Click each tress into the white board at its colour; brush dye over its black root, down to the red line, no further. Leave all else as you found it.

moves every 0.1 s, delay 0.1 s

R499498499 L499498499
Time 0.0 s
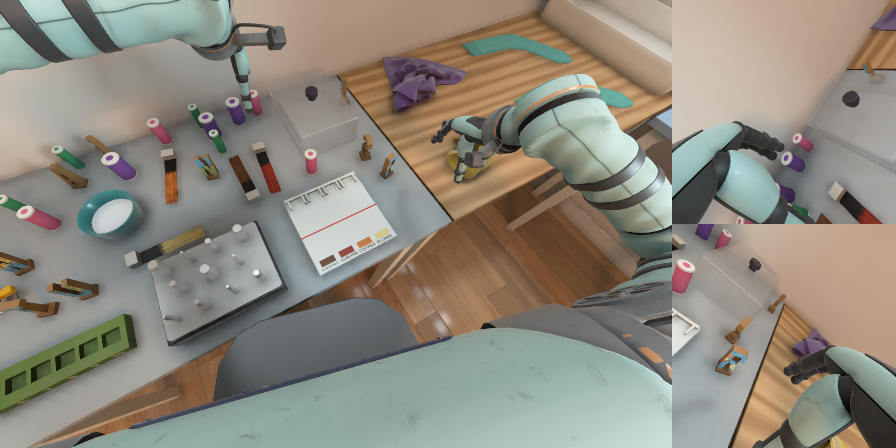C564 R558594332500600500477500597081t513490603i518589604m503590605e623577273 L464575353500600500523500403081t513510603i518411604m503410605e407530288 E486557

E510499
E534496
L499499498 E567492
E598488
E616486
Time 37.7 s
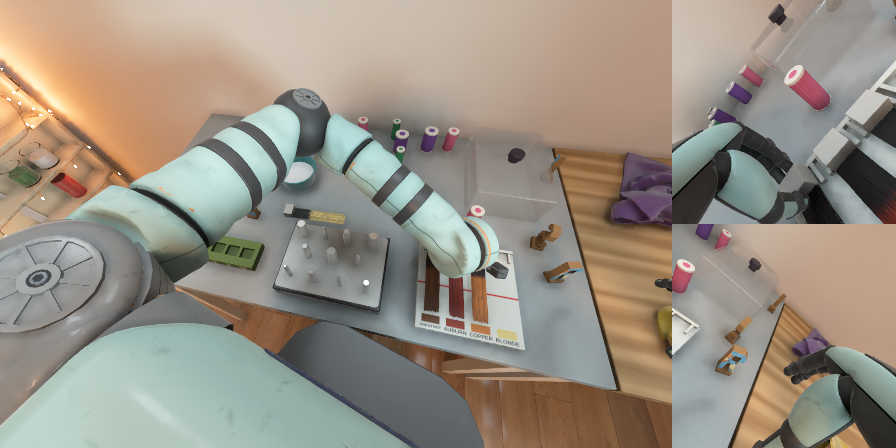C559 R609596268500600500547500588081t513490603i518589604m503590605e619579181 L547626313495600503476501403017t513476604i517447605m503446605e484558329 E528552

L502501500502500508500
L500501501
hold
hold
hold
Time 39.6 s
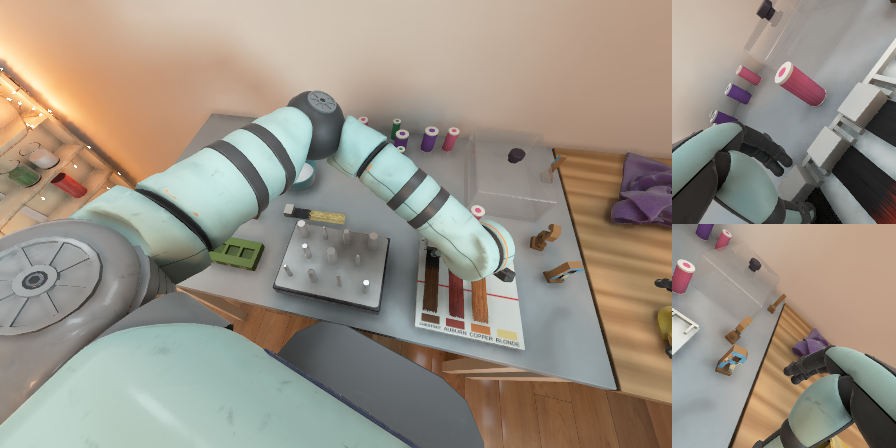C559 R609596268500600500547500588081t513490603i518589604m503590605e619579181 L548627314486599505476501403039t513486604i517435605m503435605e489557326 E528552

L499487498498499494500
L498485495498499492500
L497488492497499491500
L496493488498499492500
L495499485499499496500
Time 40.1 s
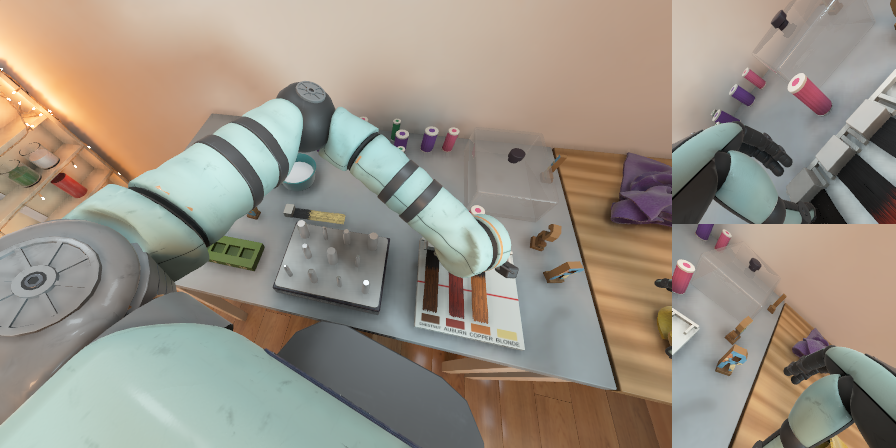C559 R609596268500600500547500588081t513490603i518589604m503590605e619579181 L548623312495600502477501403039t513486604i517435605m503435605e485555328 E528552

L496503487
L498505493
L499506498
L499507500
L498509500
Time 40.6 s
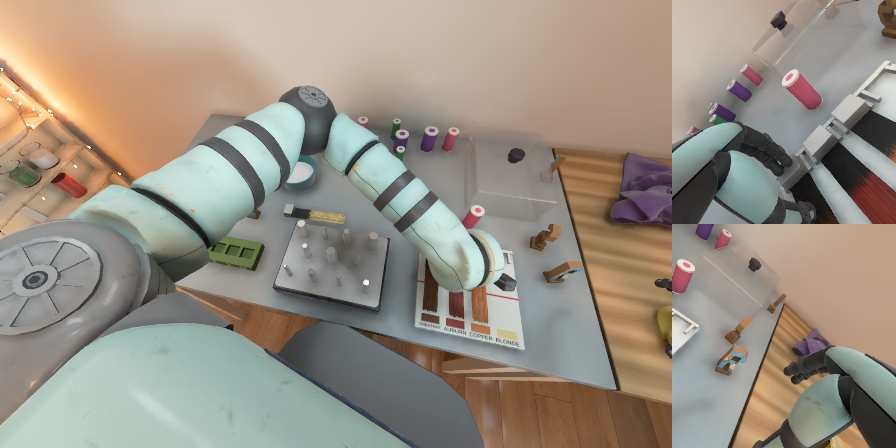C558 R609596268500600500547500588081t513490603i518589604m503590605e619579181 L547624307501600500478500403039t513486604i517435605m503435605e486557328 E528552

L498512500i501499501m500499501
L498512500
Lm500498502
L498509500
L498503499i501497502
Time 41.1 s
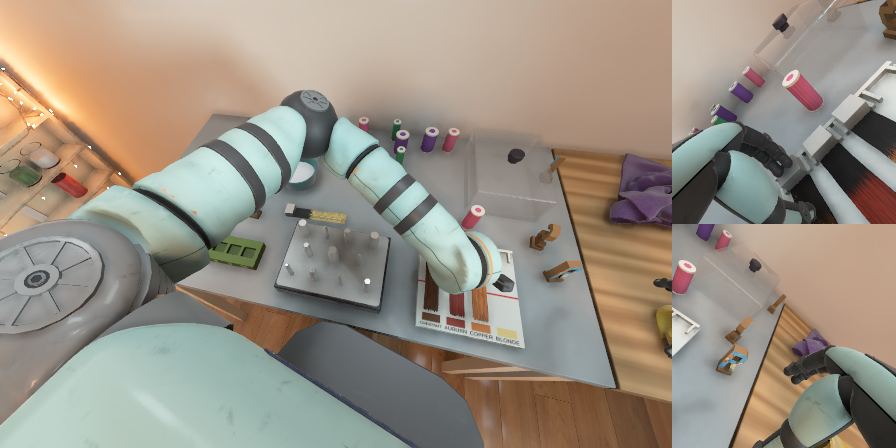C558 R610596269500600500547500588081t513490603i518589604m503590605e619580182 L548625308502600503478503403037t513486604i517437604m503437604e487558329 E528552

L498496499m500497502
L498489500m500497502
L498486499
Li500501499m500501499
hold
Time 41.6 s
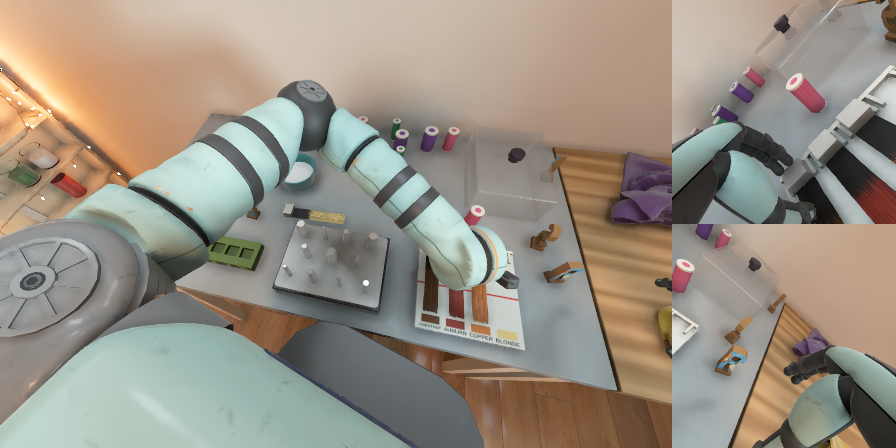C559 R609596268500600500547500588081t513490603i518589604m503590605e618579181 L547621307500600500478500402040t513486604i518434606m503433607e486554328 E528552

L499498500
hold
L499496500
L498490499e499497501
L498480499e499490502
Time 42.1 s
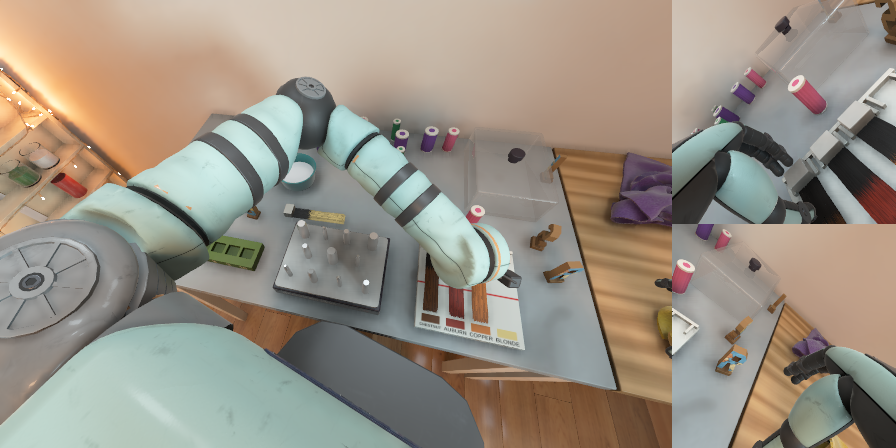C559 R609596268500600500547500588081t513490603i518589604m503590605e619579181 L547620307500600500478500403039t513486605i518435605m503435605e486554328 E528552

L499471500e500481502
L499466499e500475502
L499465499e499474501
L499469500e499479500
L499479500
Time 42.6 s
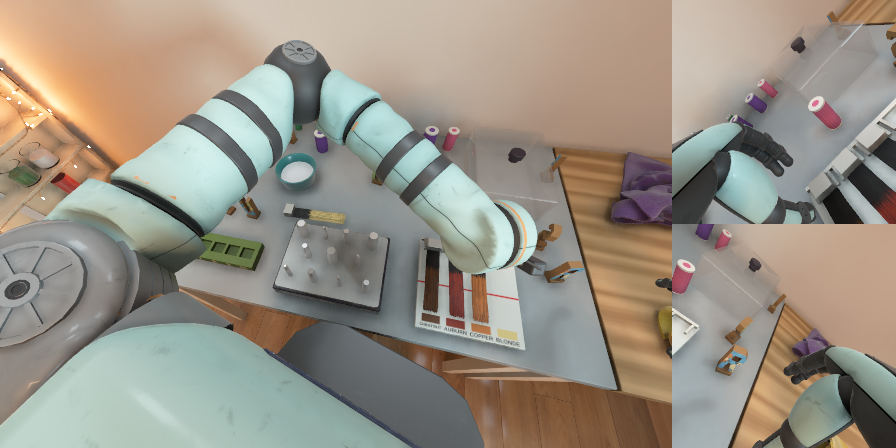C559 R609596268500600500547500588081t513490603i518589604m503590605e619579181 L547607307501600500478500403039t513486605i518435605m503435605e485543329 E528552

L498488500
L498494500
hold
hold
L499499499 B500500501
B498503511
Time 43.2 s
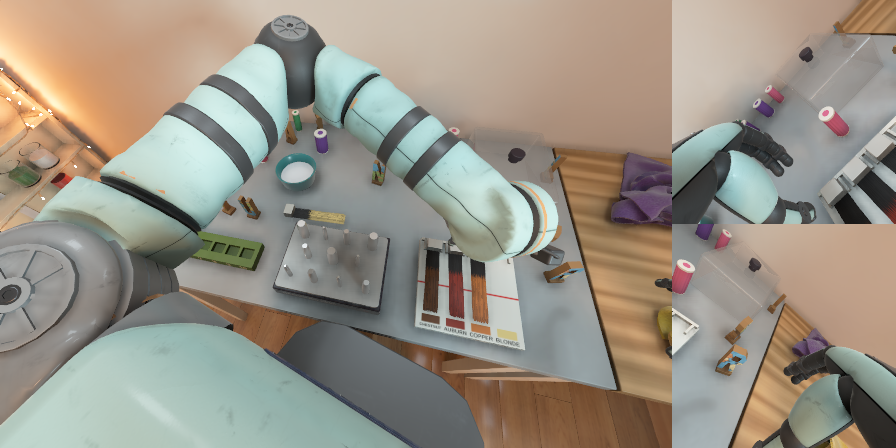C559 R609596268500600500547500588081t513490603i518589604m503590605e619579181 L547599307500600500478500403039t513486605i518435605m503435605e485538329 E528552

B494507528
B490510544
B488512553
B489512552
B491510542
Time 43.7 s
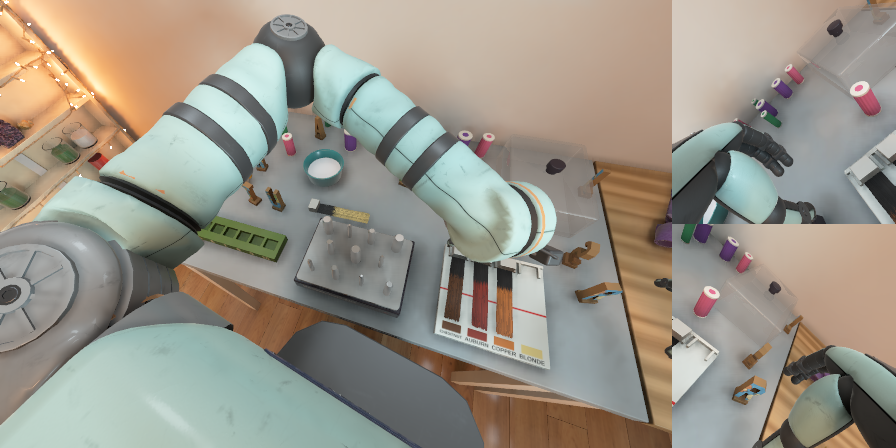C559 R609596268500600500547500588081t513490603i518589604m503590605e618579181 L546600307500600500478500402039t513486605i518435605m503435605e484538329 E528552

B495506525
hold
hold
hold
hold
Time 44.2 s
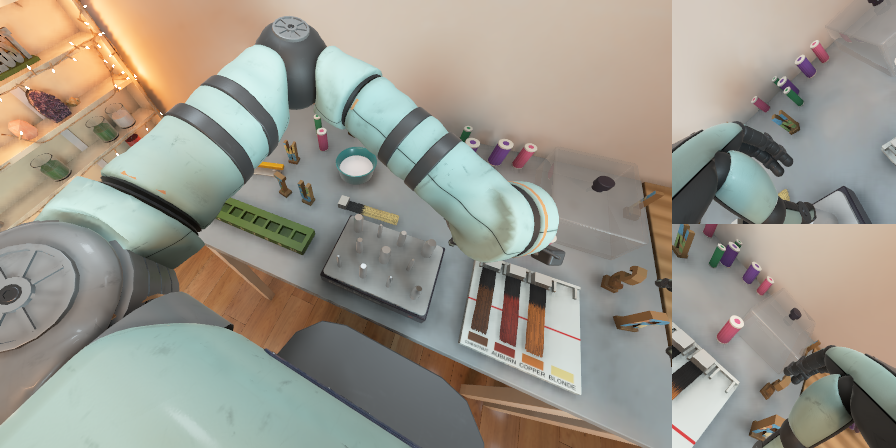C559 R610596268500600500547500588081t513490603i518589604m503590605e619579181 L547600307500600500478500403039t513486605i518435605m503435605e485538329 E528552

hold
hold
hold
hold
R493499506500497500500t500502501i500498501m500497500 L491499504
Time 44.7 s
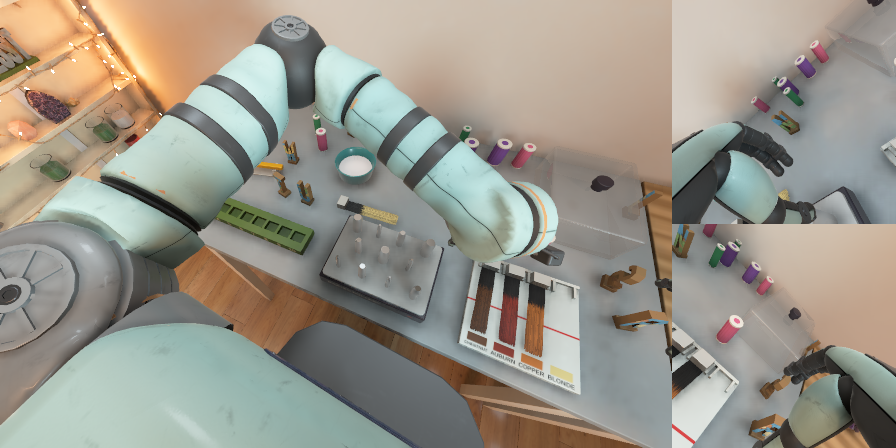C559 R609596268500600500547500588081t513490603i518589604m503590605e619579181 L547600307500600500478500403039t513486605i518435605m503435605e485538329 E528552

R485499514500494500500t500508501i500492501m500492500 L481499509
R476499524500491500500t500511501i500489501m500488500 L469499516
R469499532500487500500t500512500i500488500m500488500e504510542 L459499521
R465499537500485500500t500512500i500489500m500488500e500514549 L454499523
R462499539500484500500t500512500i500489500m500488500e496514552 L452499524
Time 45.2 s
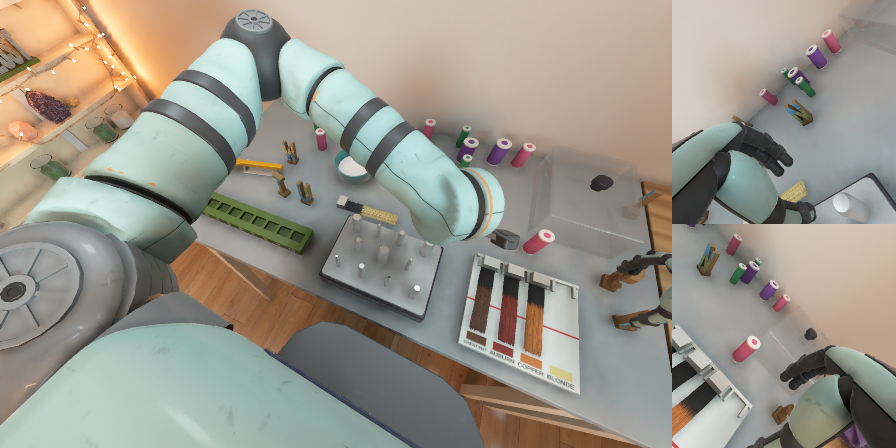C559 R600596278500600500534500594065t513500605i518578606m503578605e621581194 L535600314501600500478500403039t513486605i518435605m503435605e471538335 E528552

R462499538501484500500t500513500i500488500m500488500e492512551 L452498524
R462500538501484500500t500505500i500498500m500499500e488512550 L452498524
R462500537501484500500t501517498i500491499m500496499e485511549 L452499524
R461499537501483500500t500502500i500496500m500496500e481509547 L451499524
R460499535500483501500t500506499i500494499m500496499e479507544 L452499524
